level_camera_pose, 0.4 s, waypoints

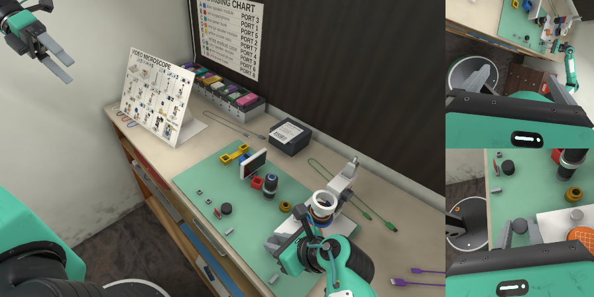R 114 592 284, -43 73 53, 77 -1 64, 28. L -384 245 551, 61 76 -22, 57 -62 -55, 110. Camera 651, -2 68 73, 100 3 0
R528648321457573553577499564028 L404561388561576478557438445110

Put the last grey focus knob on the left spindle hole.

R529637334498595532581483556000 L404561388562576478556438446110
